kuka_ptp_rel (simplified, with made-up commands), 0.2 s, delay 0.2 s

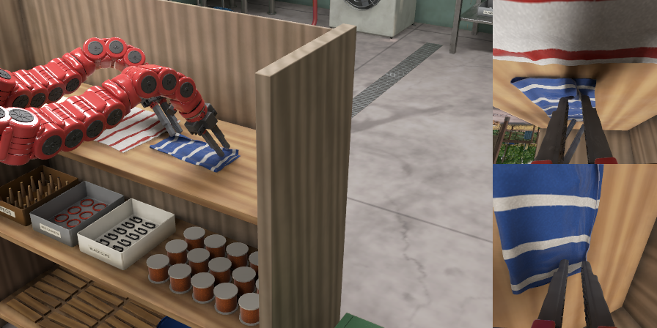R joints 20 22 -24 8 -26 -26 84, 796 -25 1009, 50 4 -87, 77 44 47, 17. L joints -8 18 20 13 69 -33 -63, 713 133 1011, 28 -64 -72, 86 49 -11, 17. Torso joints 780. Camera 232 -1536 1838, 34 81 -48, 92 -40 -2

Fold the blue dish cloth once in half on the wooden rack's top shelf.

R: PTP_REL {A1 -2.75, A2 0.13, A3 1.10, A4 -0.44, A5 -2.74, A6 1.27, A7 3.16}
L: PTP_REL {A1 0.52, A2 0.18, A3 -0.57, A4 -0.37, A5 -1.73, A6 0.87, A7 -3.43}
